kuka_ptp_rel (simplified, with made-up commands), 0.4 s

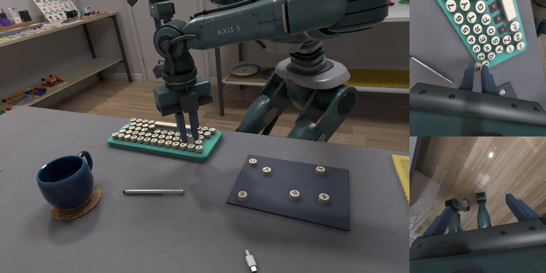R joints 108 46 -88 116 -72 98 -109, 382 -166 186, 0 0 -100, 0 -100 0, 110. L joints 104 52 -109 94 98 -82 -50, 489 284 68, 0 0 -100, -100 1 0, 16. Torso joints 250. Base. Camera 648 794 385, -30 -80 -52, -91 41 -10

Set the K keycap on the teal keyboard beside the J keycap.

R: PTP_REL {A1 -0.03, A2 0.00, A3 -0.02, A4 0.05, A5 -0.04, A6 -0.04, A7 0.04}
L: PTP_REL {A1 -3.73, A2 -15.04, A3 3.20, A4 -9.62, A5 0.97, A6 0.19, A7 -30.34}
L: GRIP(0.0)
